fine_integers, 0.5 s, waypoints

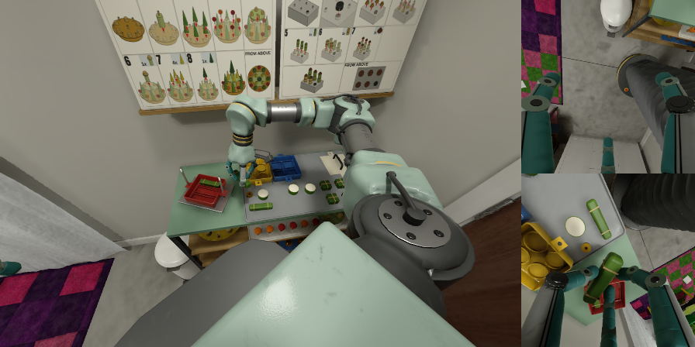R 438 -250 159, -6 17 -98, 0 99 17, 28, tips 0 -24 147, 17 12 145, -17 12 145. L 369 287 336, 0 0 -100, 19 -98 0, 142, tips 0 82 147, 71 -41 147, -71 -41 147. Base. Head -39 48. Camera 87 -50 633, 52 -42 -75, -63 -78 0
43775,-24972,15892,51,-30684,-2614,2756,0,-2393,14660,1686,1196,14513,-1696,1196,14537,36912,28742,33623,31258,2971,-31,14210,0,8201,14657,7110,-4105,14652,-7109,-4104,14653,0,0,0,-6835,8375

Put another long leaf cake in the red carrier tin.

50378,-16792,18336,5968,-29360,-3481,1333,0,-1758,14487,1390,827,14425,-1429,845,14410,36901,28765,33625,31241,2971,-26,14210,0,8201,14657,7110,-4105,14652,-7109,-4105,14652,-5,6,4,-6831,8374
